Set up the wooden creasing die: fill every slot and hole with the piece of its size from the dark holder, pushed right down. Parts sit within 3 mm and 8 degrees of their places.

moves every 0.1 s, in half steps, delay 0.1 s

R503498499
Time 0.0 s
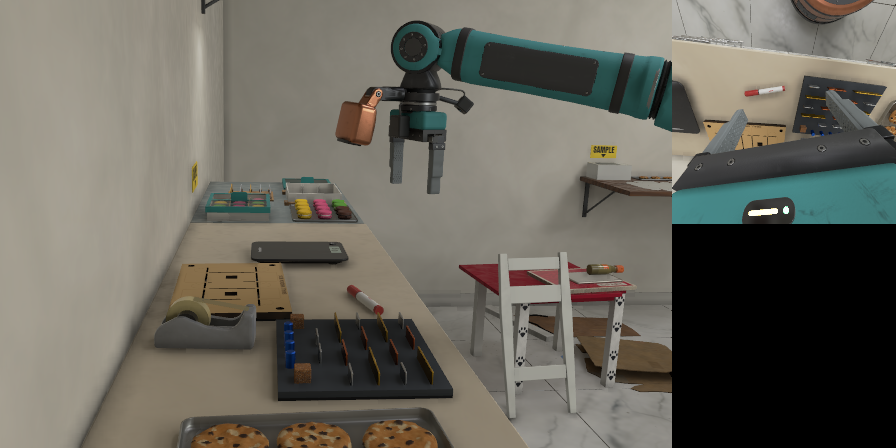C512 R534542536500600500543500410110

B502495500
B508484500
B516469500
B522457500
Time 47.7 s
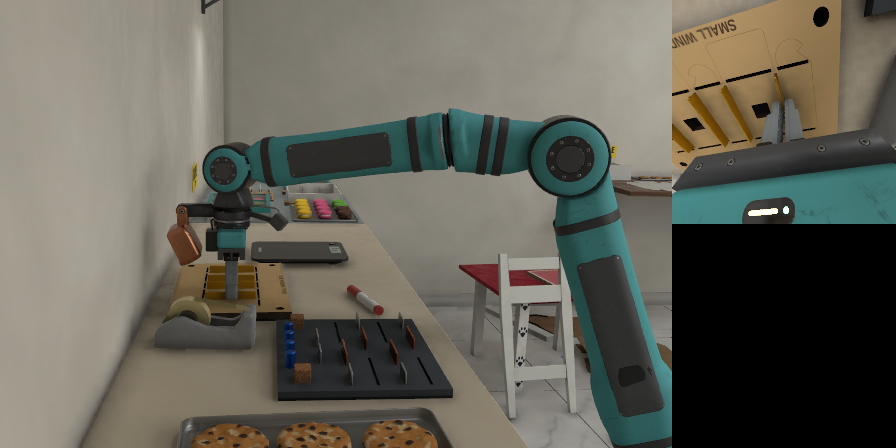C512 R455594537499600500514500401016

hold
R502496498
R502486498
R504472499
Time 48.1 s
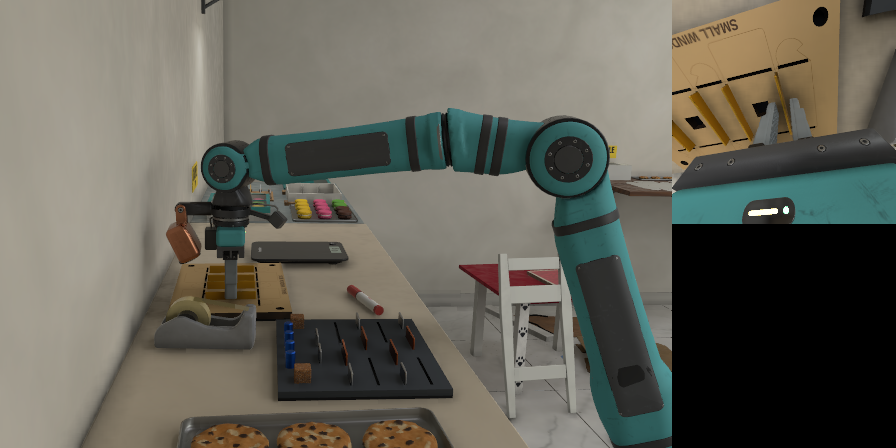C512 R455594537500600500514500401018

R509454495500498500500
R516438490500492500500
R530440476500478502500
R546448464500466500500
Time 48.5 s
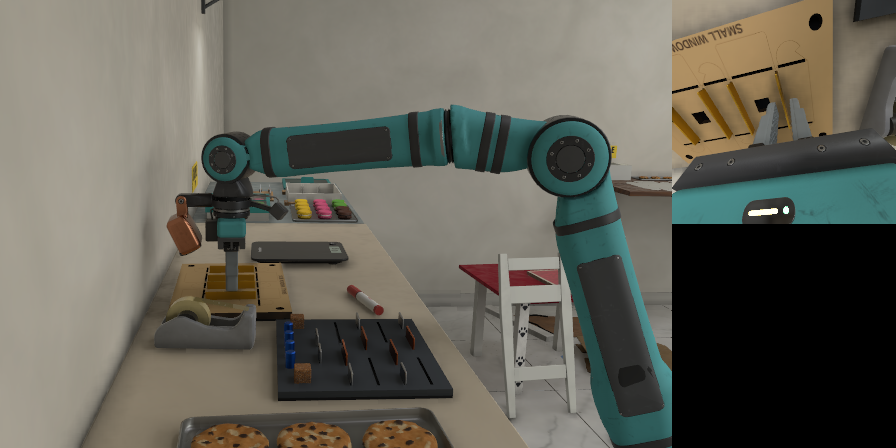C512 R456589536500600500515500401018

R561466452500456500500
R570478446500450500500
R573488442500448500500
R575494440500448500500
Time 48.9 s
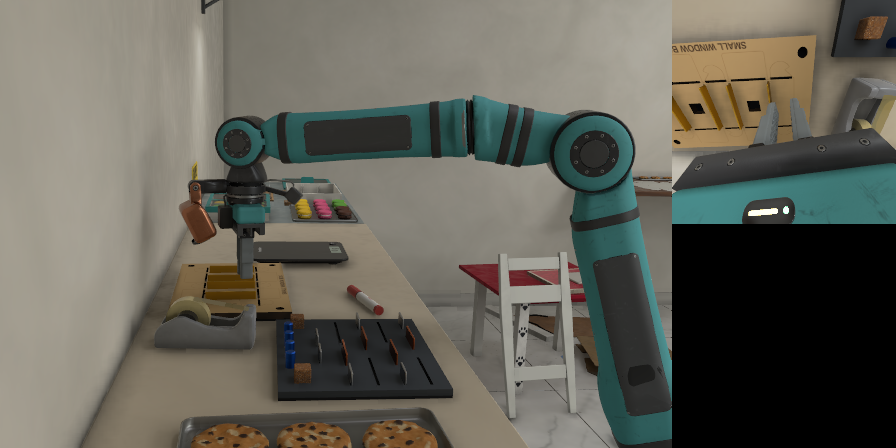C512 R463582530500600500534500406018

R575496440500448500500
R575498440500448500500
R575498441500448500500
R575498441500448500500
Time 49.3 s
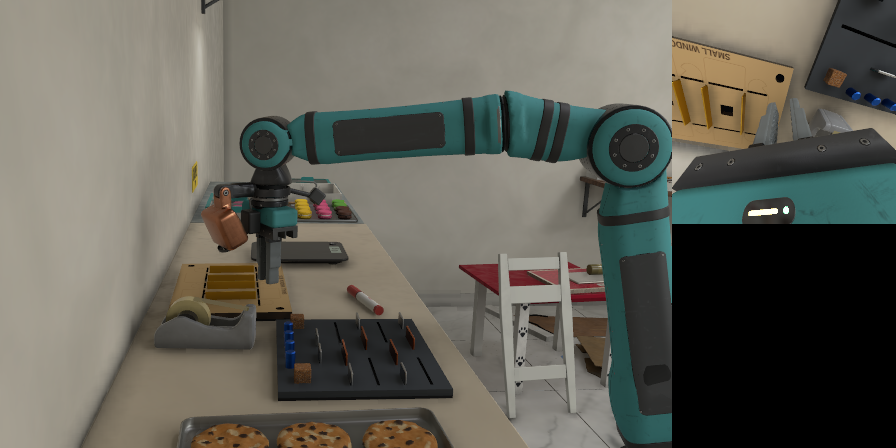C512 R474582521500600500559500419018

R576498441500448500500
R576496440500448500500
R576496441500448500500
R575496440499448498500
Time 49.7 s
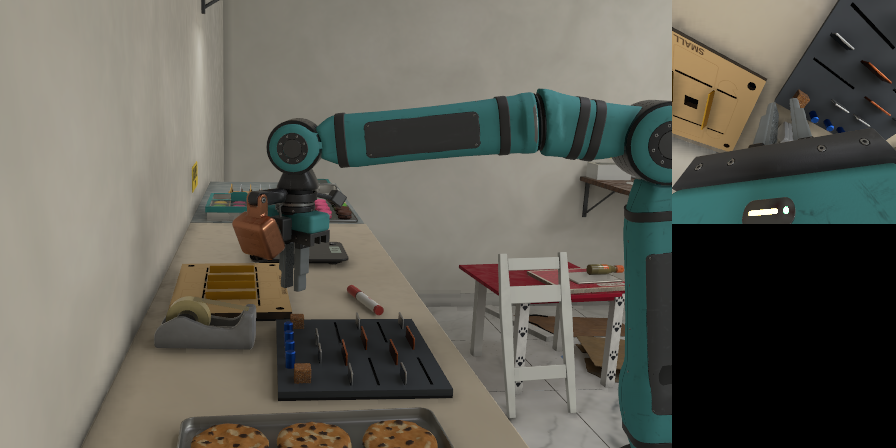C512 R486582512500600501579501439018

R576498440499448498500
R577498440499448498500
R576498442500448500500
R574500443500448500500
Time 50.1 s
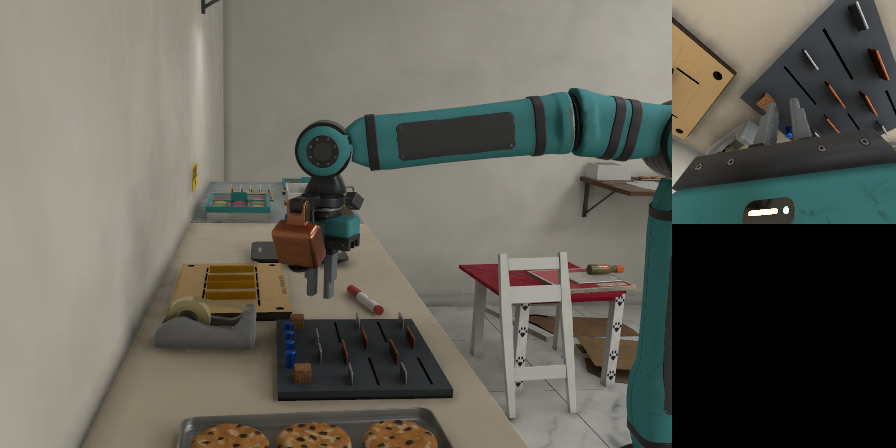C512 R497582503500600500593500463018

R567502447500450500500
R561504453500450500500
R550510461500454500500
R541514468498460500500
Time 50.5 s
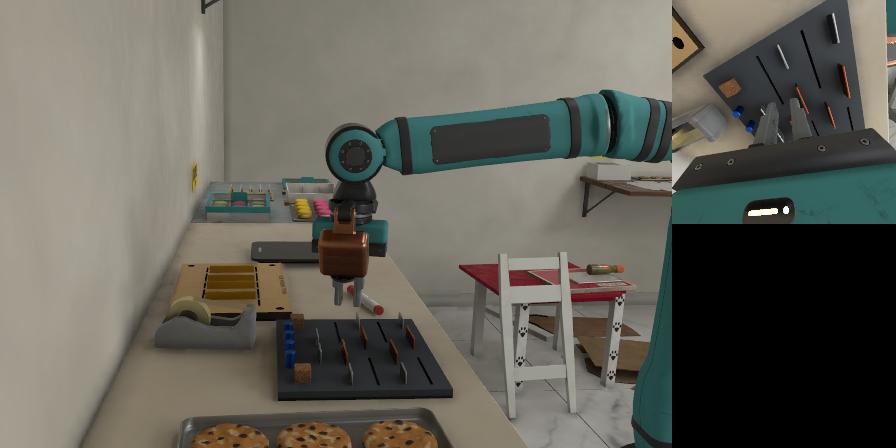C512 R507583495500600501600500490018

R527522479498472500500
R516522488
R508518494
hold
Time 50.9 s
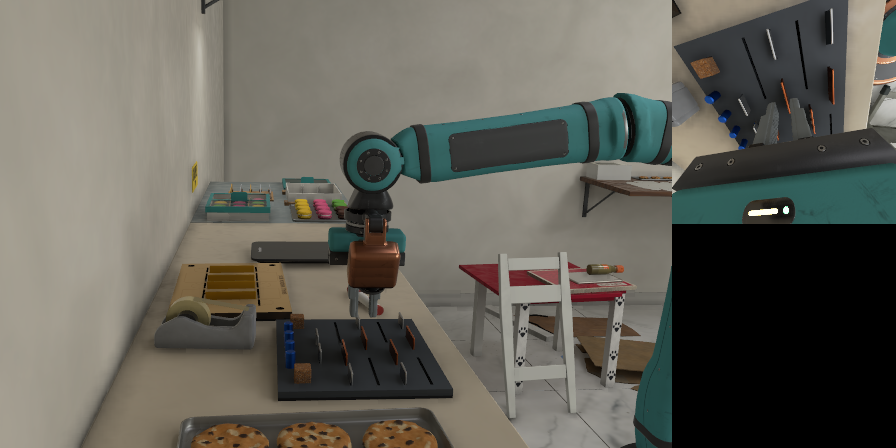C512 R512585491499600500600501508018

hold
hold
hold
R502512500
R502526502
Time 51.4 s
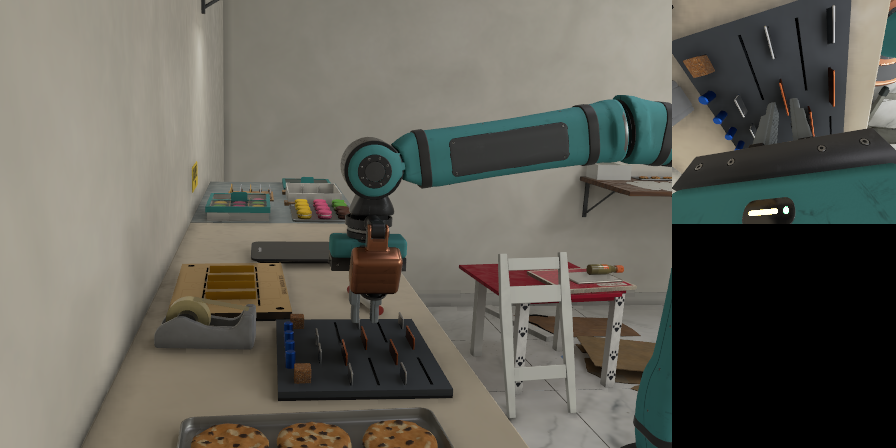C512 R513587490500600500600500509018

R502536502
R502536500
R502528500
R502518500
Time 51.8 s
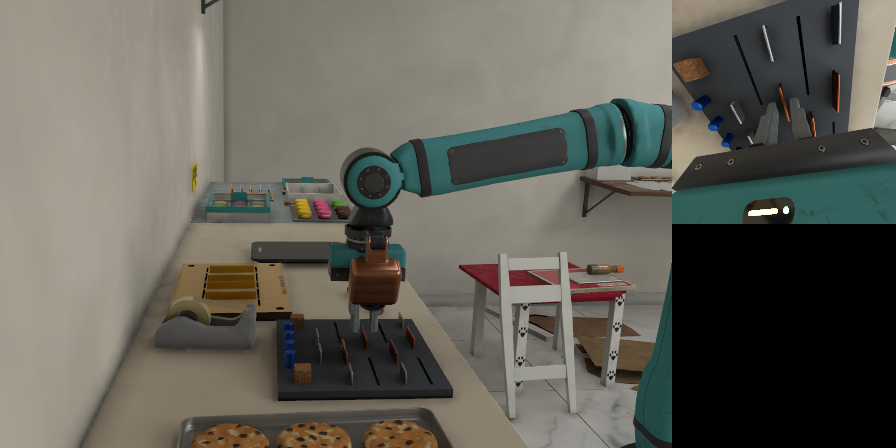C512 R513592491500600500600500509018

R502510500
hold
hold
R502498500500500500482
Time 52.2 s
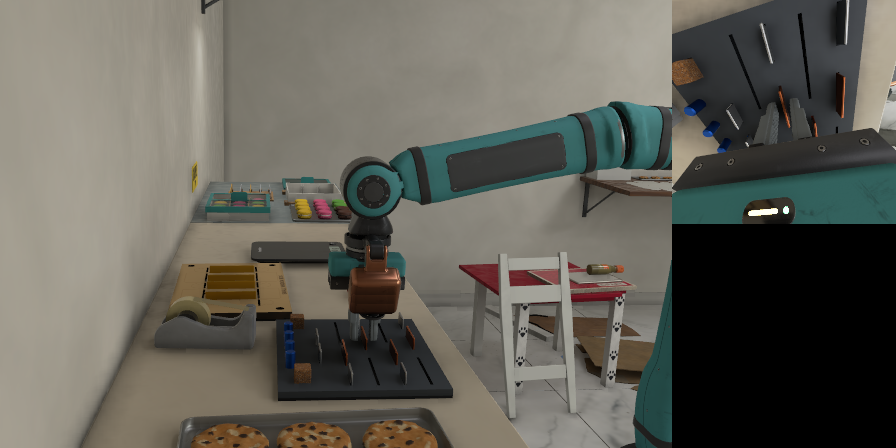C512 R513594491500600500600500509018

hold
hold
hold
R502496500
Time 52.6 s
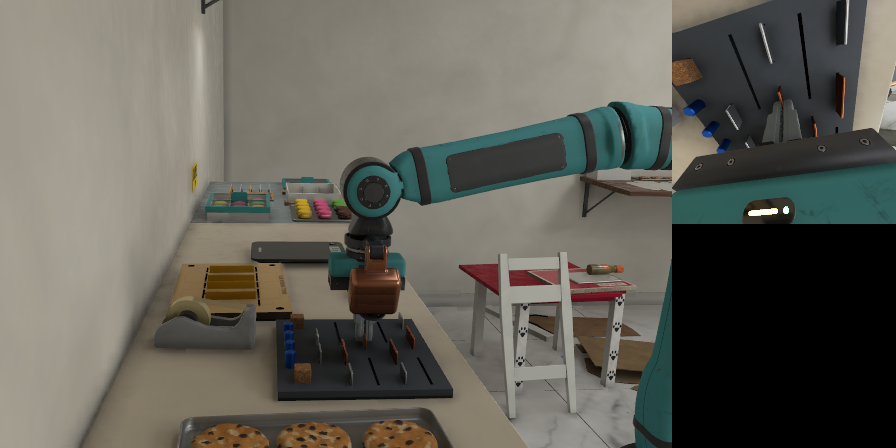C512 R513594491500600500600500509002

R502486500
R502472500
R498446504500500500500
R491426511
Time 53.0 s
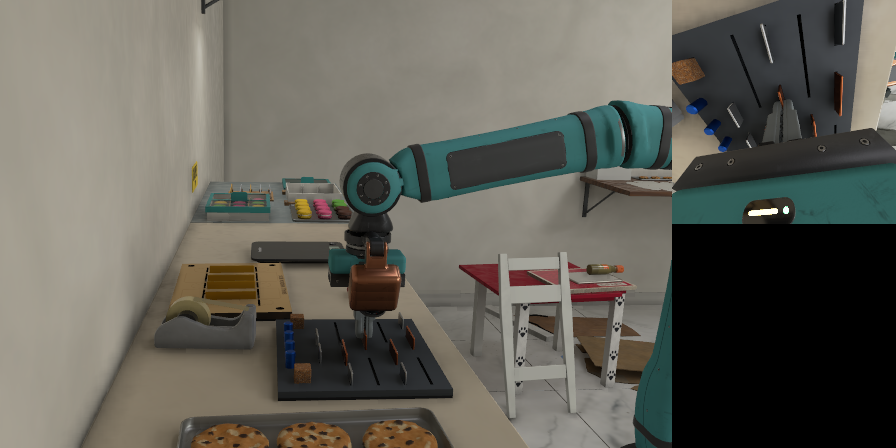C512 R513592491500600500600500509002

R467422535
R442434563500498500500
R418458589
R406476604
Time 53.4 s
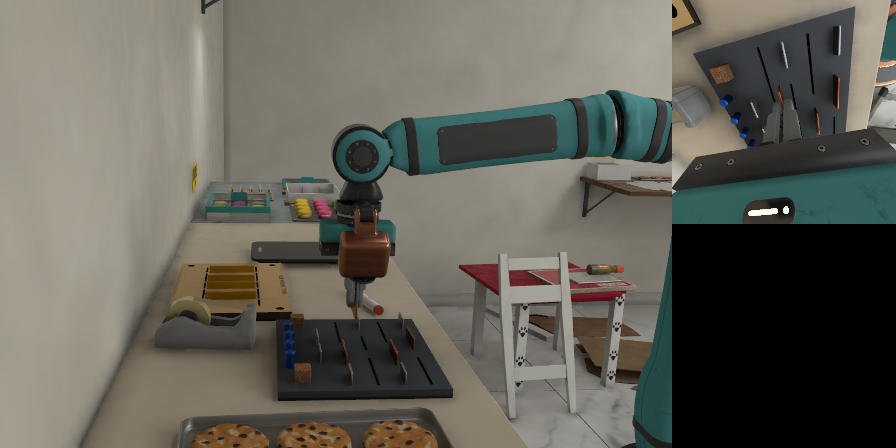C512 R507581496500600499600500509002

R401490609502498500500
R401494611
R399498611502498500500
R398498610
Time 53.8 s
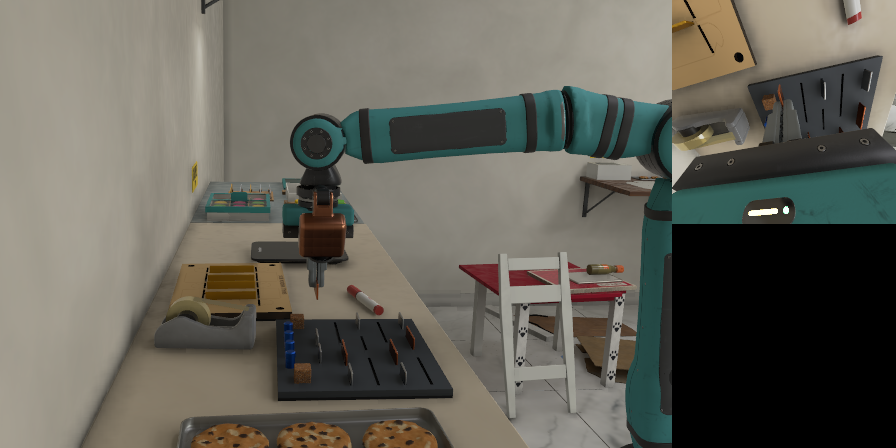C512 R492580513500600499599500510002

R400498610502498500500
R400498610
R399498610
R399498609
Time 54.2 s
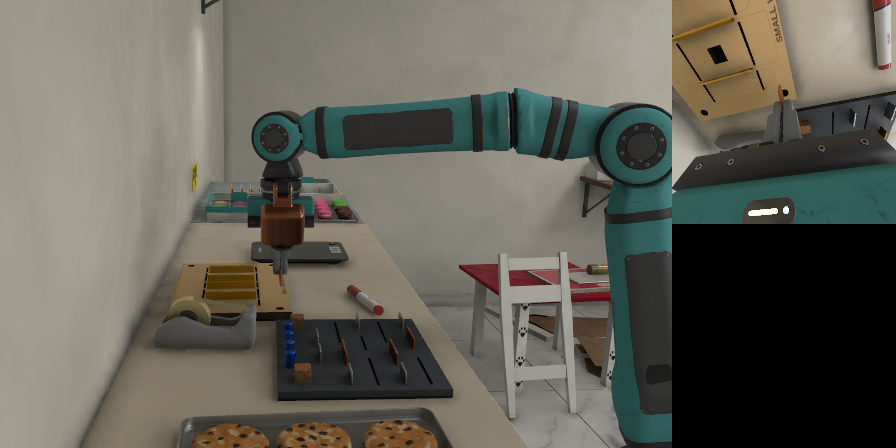C512 R476580530500600500599500511002

R399498607502498502500
R399498607
R401496609
R400498609500498500500
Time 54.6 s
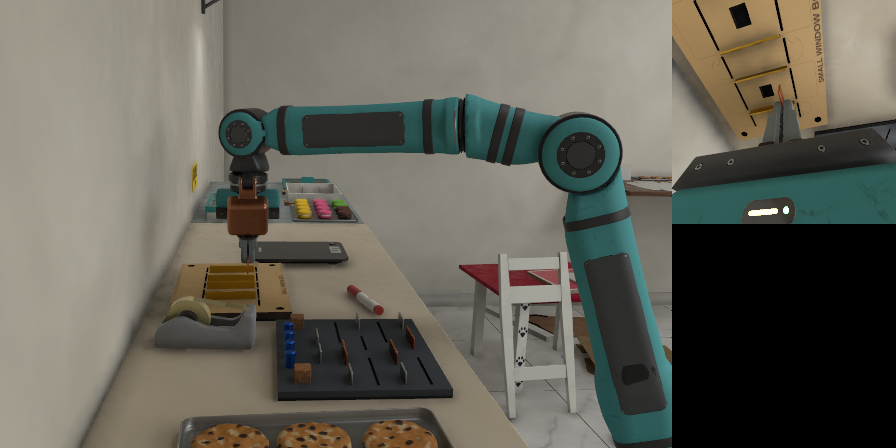C512 R460580547500600500599500512002

R402500607500498500500
R407504601
R422514587
R439524569502498502500
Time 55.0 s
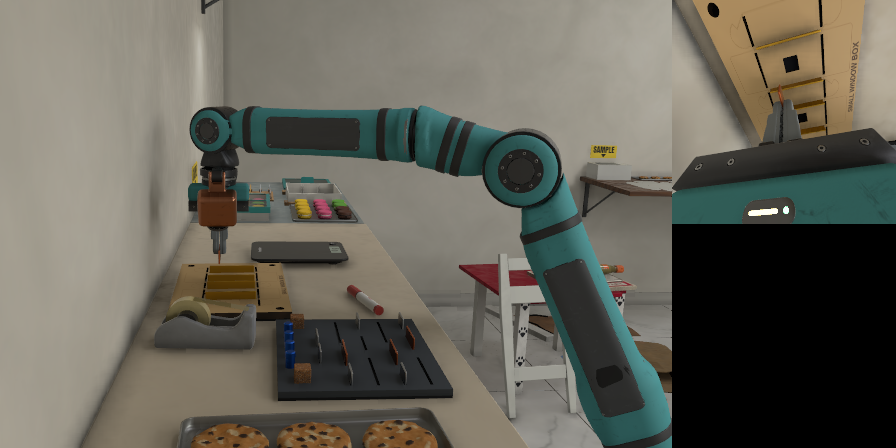C512 R444580563500600500599500513002

R462530541
R481528522
hold
R500508502500500500500
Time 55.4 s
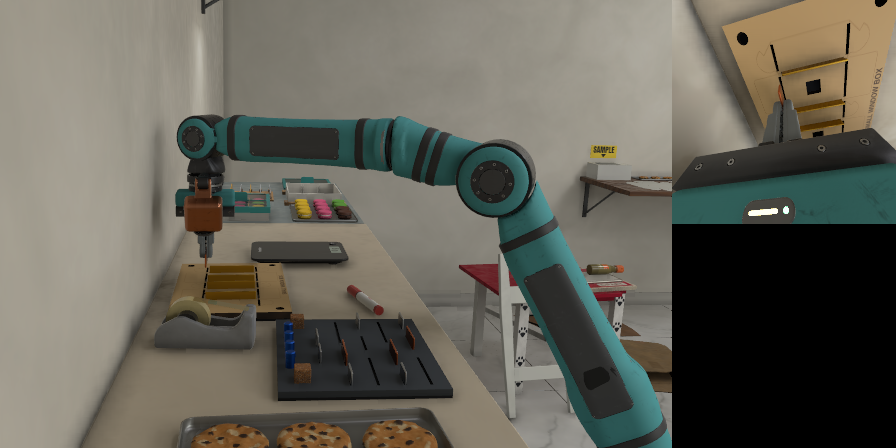C512 R438585570500600500599500514002

hold
hold
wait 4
R503496496
R505494497
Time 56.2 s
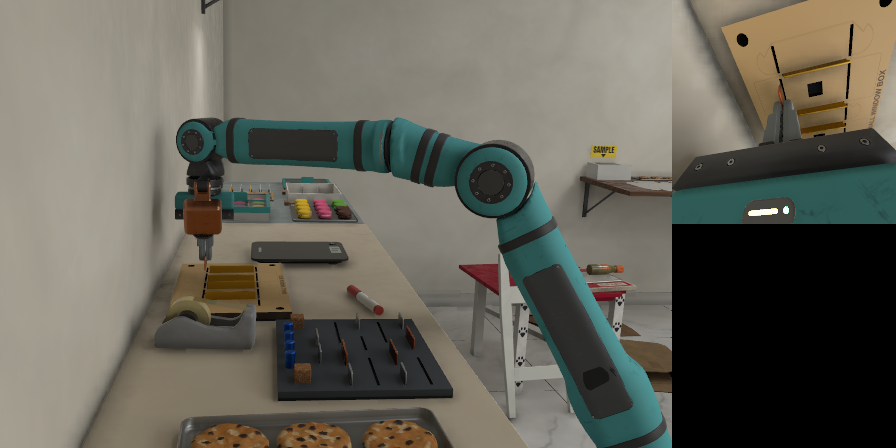C512 R438586570500600500599500514002

hold
hold
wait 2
R502508500
R504518501
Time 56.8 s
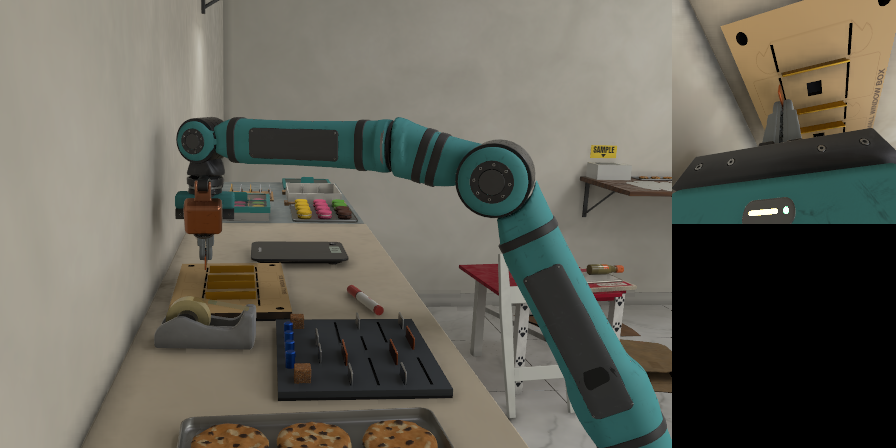C512 R438586570500600500599500514002

R504528501
R504530501
R504530499
R502530498
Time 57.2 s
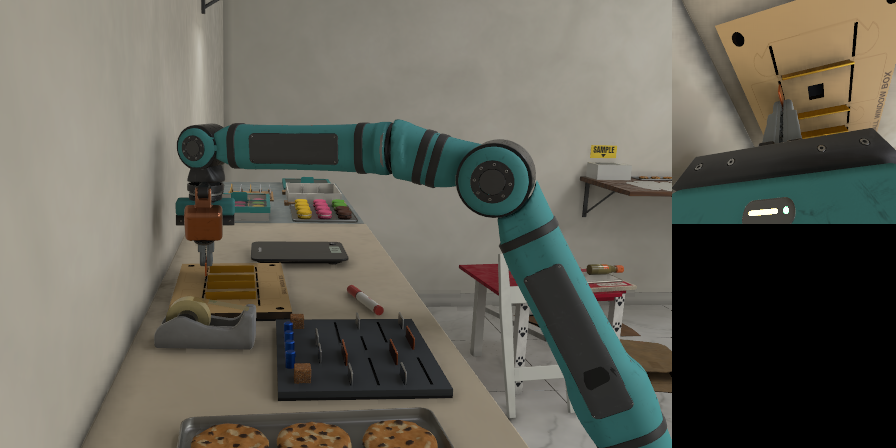C512 R438590570500600500599500514002

R502530498
R502528498
R502534498
R502540498
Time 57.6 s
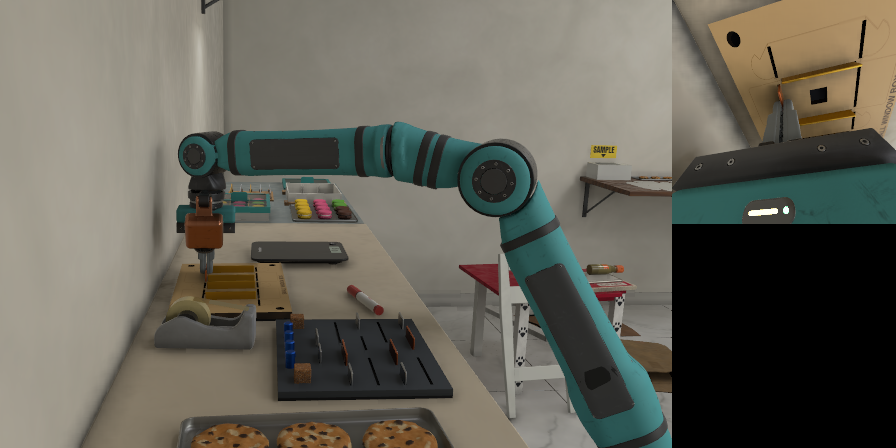C512 R438593570499600500599501514002

R502538498
R502528498
R502510498
R502494498
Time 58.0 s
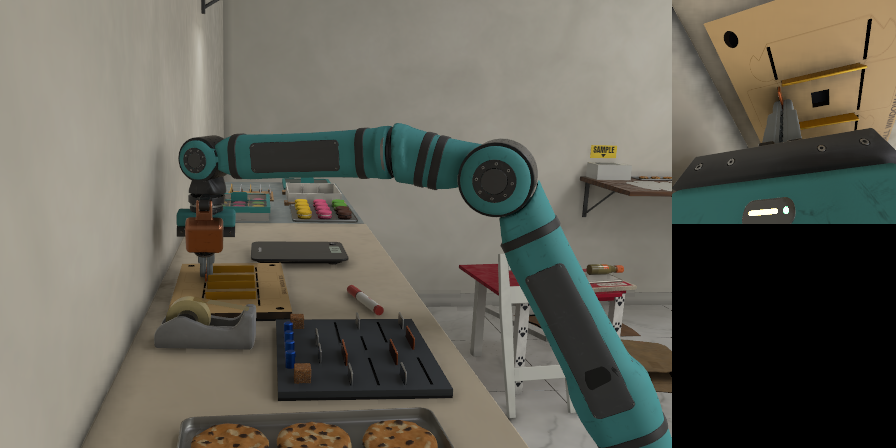C512 R438595570499600500599501514002

R502492498
hold
hold
hold
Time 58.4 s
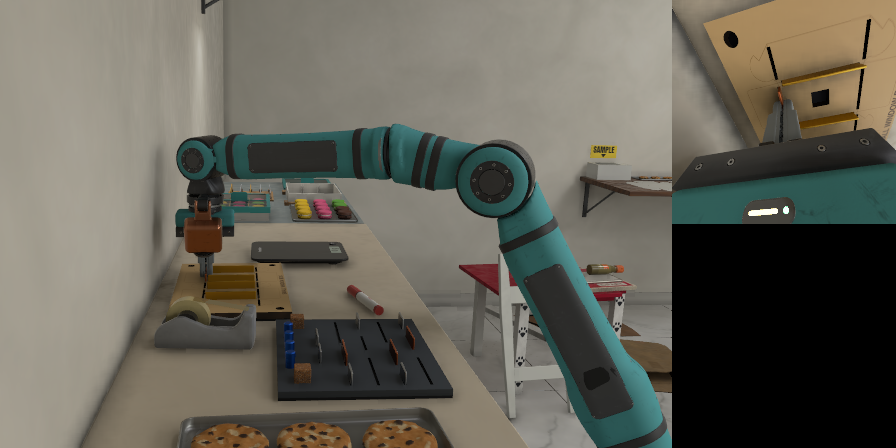C512 R438595570500600500599500514002

R504492499500500500516
hold
R502492498
hold
R502494498
